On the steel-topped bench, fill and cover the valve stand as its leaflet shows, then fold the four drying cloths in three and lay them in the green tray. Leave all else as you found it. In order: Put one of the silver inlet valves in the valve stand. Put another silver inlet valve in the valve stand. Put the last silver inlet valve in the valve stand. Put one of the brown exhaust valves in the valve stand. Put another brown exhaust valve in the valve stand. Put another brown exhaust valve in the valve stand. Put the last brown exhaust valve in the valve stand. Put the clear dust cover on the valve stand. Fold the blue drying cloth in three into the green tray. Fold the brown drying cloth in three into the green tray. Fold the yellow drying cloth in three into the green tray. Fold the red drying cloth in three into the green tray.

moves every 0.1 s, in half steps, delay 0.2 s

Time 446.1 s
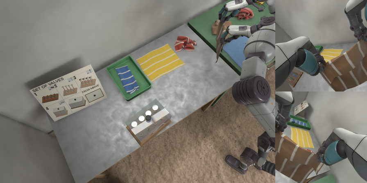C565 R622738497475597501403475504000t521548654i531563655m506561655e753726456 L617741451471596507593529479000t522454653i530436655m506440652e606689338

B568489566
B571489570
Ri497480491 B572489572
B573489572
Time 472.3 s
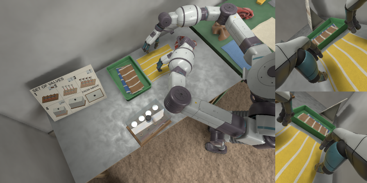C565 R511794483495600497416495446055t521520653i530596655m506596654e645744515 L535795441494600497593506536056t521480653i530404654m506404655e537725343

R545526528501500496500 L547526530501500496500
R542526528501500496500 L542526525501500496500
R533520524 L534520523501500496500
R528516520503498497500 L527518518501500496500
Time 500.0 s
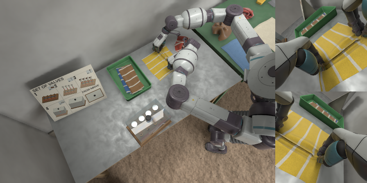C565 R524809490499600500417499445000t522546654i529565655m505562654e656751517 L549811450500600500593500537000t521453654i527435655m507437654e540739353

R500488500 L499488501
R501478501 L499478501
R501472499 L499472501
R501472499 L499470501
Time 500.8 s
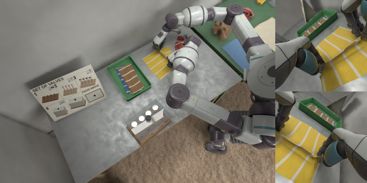C565 R524802490499600500417499445000t521546654i529565655m505562654e656749517 L549804450500600500593501537000t521453654i527435655m507437654e540736353

R500498500
hold
hold
hold
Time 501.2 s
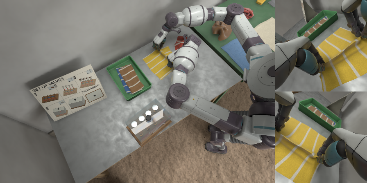C565 R524801490499600500417499445000t521546654i529565655m505562654e656749517 L548803450500600499593501537000t521453654i527435655m507437654e540735353

R496498499 L497496500
R493494496499500501500 L494492497500502503500
R489486494 L487486493e496484490
R486482492499502501500 L484482490501500504500e494480486
R480476489499502504500 L480476489503500506500e494480486
R477472486 L479472487504500507500e493478482
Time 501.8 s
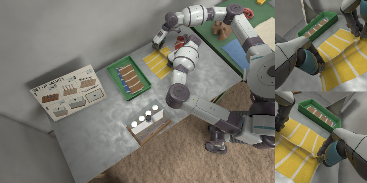C565 R523800489499600499417498445000t521546654i529565655m505562654e654749517 L547802450498600500593502536000t521453654i527435655m507437654e540733351

R473466485497500506500 L473466485503500508500
R469462480494500506500 L469462483503500508500
R469460480494502506500 L467462482503502508500
R469460480497502506500e479488496 L467462482501502510500
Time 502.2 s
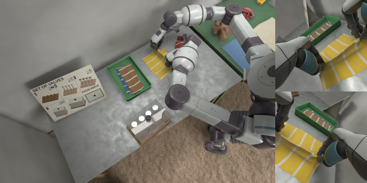C565 R518793486496600497416495445000t521546654i529565655m505562654e651748516 L542795447493600502593506537000t521453654i527435655m507437654e538728347

R470460482497502506500e479486496 L469460480501500510500
R472458483497500506500e479488496 L469458480501500510500e499464476
R472460483496500507500e482492496 L469458480500500508500e499446476
R472458483496502507500 L469458480499500510500e507430479
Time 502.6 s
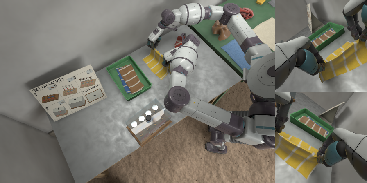C565 R511785482492600495416490447000t521546654i529565655m505562654e646746515 L535787443487599503593511536000t521453654i527435655m507437654e537722342

R472460483496502507500 L472458480499500510500e513422482
R475460483497502506500 L473458482500500508500e514424480
R473458482497500506500m501491495 L470458482499500507500e511438477
R472456483497502506500 L469456480499500507500e506456475
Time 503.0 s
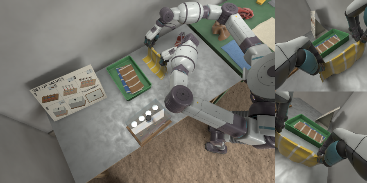C565 R506777479487599492416485448000t521546654i529565655m505562654e642744514 L529779439480598503592518536000t521453654i527435655m507437654e539708338

R473460485496502507500 L472460480499502507500
R473458485496500507500 L472456483500502508500
R476456484497500506500 L475456483497500508500
R476452484497500506500 L476454484497500508500
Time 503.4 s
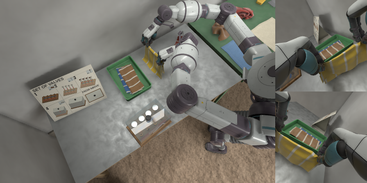C565 R500768475483598490416480449000t521546654i529565655m505562654e637742513 L522770435475597503591522535000t521453654i527435655m507437654e539701333

R477454486497500506500 L479452484497500508500e508468486
R479456484496500507500 L477454483496500507500e508468483
R479454484 L475454483496500507500e508470483
R476454484497500506500 L475456483497500506500e507474482
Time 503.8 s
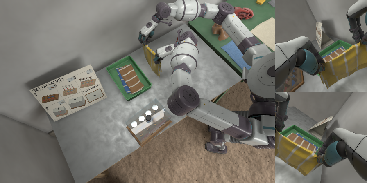C565 R495759472480597487417476449000t521546654i529565655m505562654e633740511 L517761432470595501590528534000t521453654i527435655m507437654e541695329

R470456482497500506500 L470458482499498507500
R469464480 L467460479496498507500
R467466479 L466466477494498506500
R466468477499500501500e463480483 L465468476493500504500
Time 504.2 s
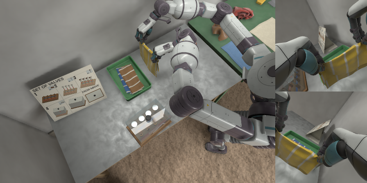C565 R490750468476596485418472449000t521546654i529565655m505562654e627738509 L512752428466594499588533534000t521453654i527435655m507437654e542690326

R465472476e469480483 L460472475494498503500
R463478475500500503500 L460478475494498503500
R462488473 L460488475
R463500475 L459500473496500499500
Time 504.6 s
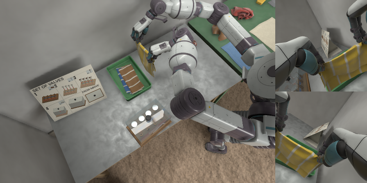C565 R483744464476596484418471450000t521546654i529565655m505562654e620735505 L504746423463593494587536534000t521453654i527435655m507437654e542687322

R463504475 L458504475497498497500e487516476
R465504476501502499500 L460504477497498497500e487518482
R467504479 L466504480
R472504483 L469502480497500500500
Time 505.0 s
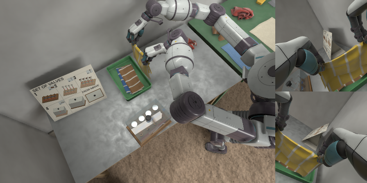C565 R476743458475596485419471449000t521546654i529565655m505562654e613734501 L496746418464593491587536534000t521453654i527435655m507437654e540690317

R476506484500500500500 L475506483497498497500
R477508486 L477508486497498497500
R482514487 L480514489
R486518492501500499500 L484518490499500499500
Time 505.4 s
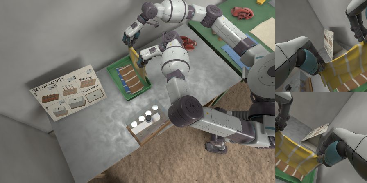C565 R470744455476596485418472450000t521546654i529565655m505562654e607734498 L490746414466594489587535534000t521453654i527435655m507437654e539691315

R490518493 L487518493499500496500
R491514492 L492514494
R494514494 L493512496500498497500
R494512497501500499500 L494510497
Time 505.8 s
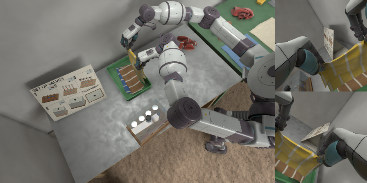C565 R467748453477596486418473450000t521546654i529565655m505562654e605735496 L487750412468594488588534534000t521453654i527435655m507437654e538693314

R496510499 L496508499500500497500
L497506497e500500500
R499502499e500494500 L499504499e503494500
Le501498501
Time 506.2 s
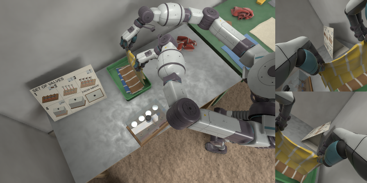C565 R466750452478597486418474449000t521546654i529565655m505562654e604736496 L486752412470595488588533534000t521453654i527435655m507437654e537694313

hold
hold
hold
R500500500
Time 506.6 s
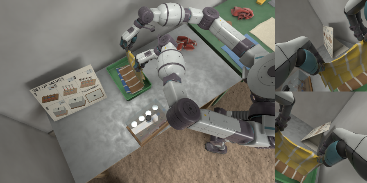C565 R466750452478597486418474449000t521546654i529565655m505562654e604735496 L486752411470595488588532534000t521453654i527435655m507437654e537694313

hold
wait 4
R506498503 L506500503
R510496507 L511498506501500501500
R518492513 L518498510504500501500
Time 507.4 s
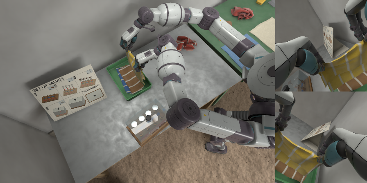C565 R466750452478597486418474449000t521546654i529565655m505562654e604735496 L486752412470595488588532534000t521453654i527435655m507437654e537694314

R524490516 L523496514504502501500
R528486520 L530498518504502501500
R533486524 L537496523506502503500e504494513
R540488528 L542498528507502501500e504496516
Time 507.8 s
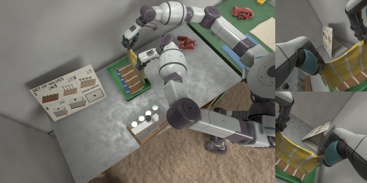C565 R471748455478597487418474449000t521546654i529565655m505562654e608735499 L491752414469595491588533534000t521453654i527435655m507437654e538694315

R545490531 L547500530508502500500e506494517
R550496532500500497500 L551504531507502499500
R547500532 L551506534507502499500
R547502532501498496500e541498521 L551506534507502499500
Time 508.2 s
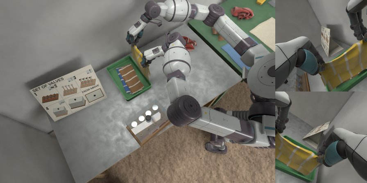C565 R479746461478597487418474450000t521546654i529565655m505562654e617735503 L500752420468595496588531534000t521453654i527435655m507437654e539693318

R547504532e544498521 L550508532507502499500
R547504532501500496500 L551510534507502499500
R547504532 L551508534508500497500
R547508532501500496500 L551514534507500496500
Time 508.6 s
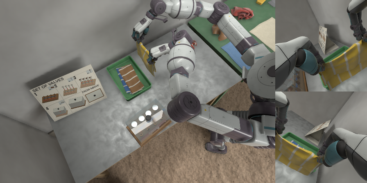C565 R489747468480597488417476449000t521546654i529565655m505562654e625735508 L510753427468595502589529535000t521453654i527435655m507437654e539694323

R547514532501498496500 L550514532506502497500e507504530
R545516531501498496500 L550518532504502496500
R547518532501498496500 L548516531504502496500
R547516530503498494500e545500514 L550518532507500496500
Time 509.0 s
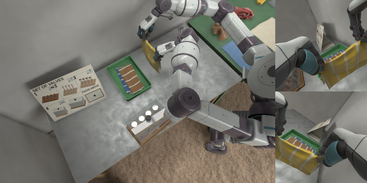C565 R498749475482598489417479448000t521546654i529565655m505562654e634737511 L520756434470595506590526535000t521453654i527435655m507437654e540696329

R545518531 L548518531507500496500
R545516531501500496500 L548520531507502496500
R545520531503500494500 L547518532504502496500e507510530
R542518531 L545518531504502496500e510506533
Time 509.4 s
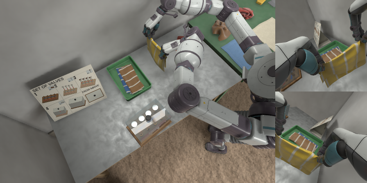C565 R508753481485598490417482447000t521546654i529565655m505562654e643738514 L530760441473596511591522536000t521453654i527435655m507437654e541699335

R538518527501498496500 L542518528504500496500
R537516525501498496500 L540518525504500496500
R534518523 L535518524503500497500
R531516523503500497500 L531518523503500497500
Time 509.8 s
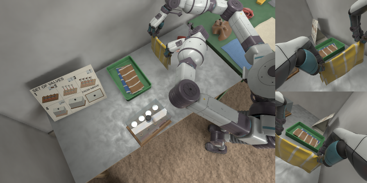C565 R516757486487599491417485447000t521546654i529565655m505562654e650739516 L539763447476596514592518536000t521453654i527435655m507437654e543701342

R528516520501500496500 L531516523503500497500
R525514517501500496500 L527514518503500497500
R523512514501500496500 L524512516
R520510514 L521512513501500499500
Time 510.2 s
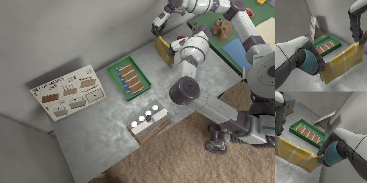C565 R522760491489599493417487446000t521546654i529565655m505562654e655740517 L545766451477596515592516536000t521453654i527435655m507437654e544704347

R518508513501500499500 L518508513501500499500
R514508511501500499500 L514506511e507500513
R511506508 L513506510501502499500e506498508
R508506506 L510506507
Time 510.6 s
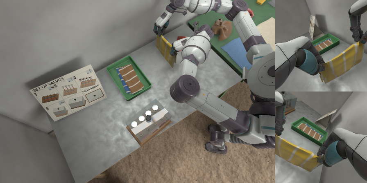C565 R526762493490599494416489446000t521546654i529565655m505562654e659740518 L549768454478596516592515537000t521453654i527435655m507437654e545706350

R507504504501500499500 L507504504501500499500
L504502501
hold
hold
